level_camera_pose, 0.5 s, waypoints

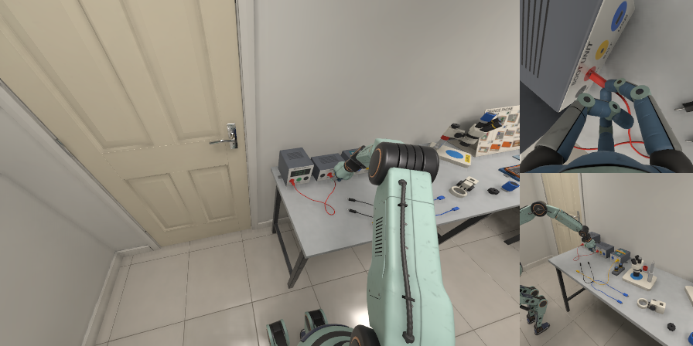R 403 681 658, -9 91 41, 19 42 -89, 11, tips 0 27 100, 8 1 145, -5 2 146. Base. Camera 1498, 0 70 71, 100 0 0
R601670415491591541519542411011t500500500i500500500m500500500 B500500500

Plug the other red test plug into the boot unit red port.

R601670413490590542519543412011t500500499i493491494m506494495
